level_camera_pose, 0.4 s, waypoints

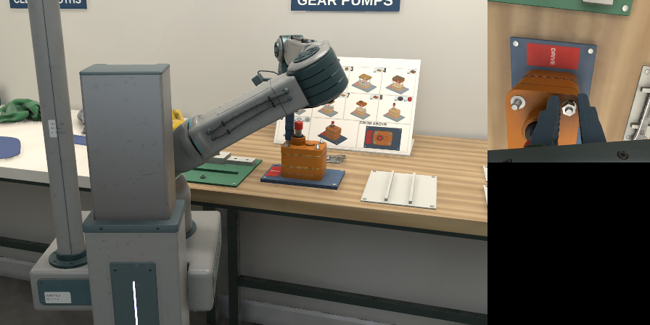R 119 389 1440, 0 100 0, 14 0 99, 18. Camera 492, 0 31 95, 100 1 0
R530597610500600500514500599018

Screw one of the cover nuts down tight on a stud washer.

R530597611500600500582500557000
